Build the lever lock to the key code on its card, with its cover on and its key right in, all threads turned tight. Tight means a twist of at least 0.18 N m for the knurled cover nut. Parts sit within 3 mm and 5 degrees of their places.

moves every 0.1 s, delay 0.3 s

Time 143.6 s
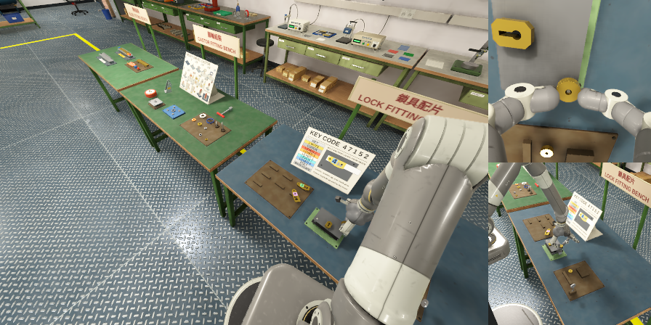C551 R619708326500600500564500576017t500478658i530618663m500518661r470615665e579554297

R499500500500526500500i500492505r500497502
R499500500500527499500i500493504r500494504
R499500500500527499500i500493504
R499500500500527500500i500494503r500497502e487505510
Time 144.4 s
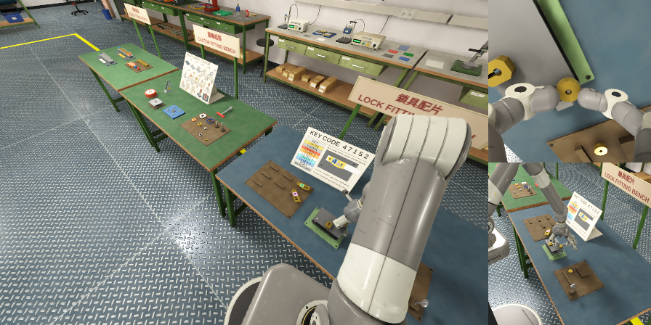C551 R619709326500600500598500517017t500478658i530600674m500518661r470604673e570557303

R500500501500527500500r500498501
R500500501500526500500
R500500501500524500500i500498500r500496502
R500500501500523499500
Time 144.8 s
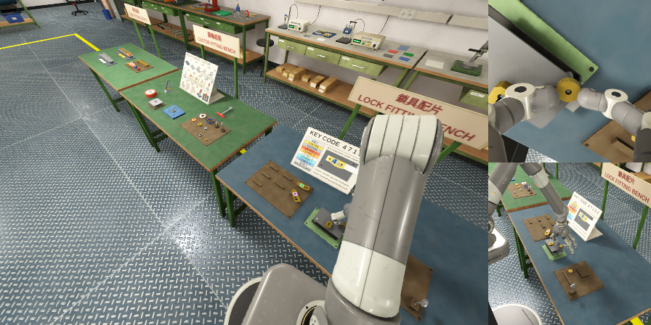C551 R619709326500600500597500477017t500478658i530596676m500518661r470605672e566559306

R500500501500524499500
R500500502500524500500r500497501
R500500502500523500500
R499500501500517500500
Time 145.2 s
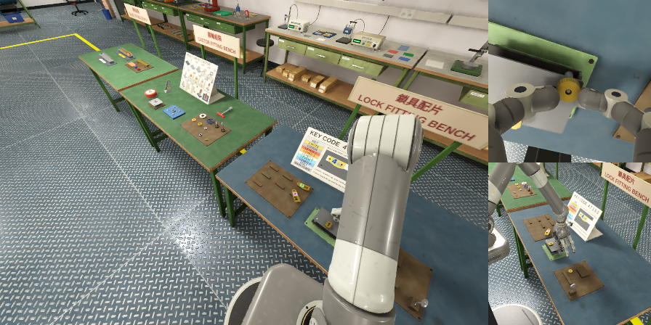C551 R619709326500600500583500444017t500478658i530594676m500518661r470601674e562561309

R499500500500511500500r500496501
R499500500500509500500
R499500500500509500500
R499500500500509500500
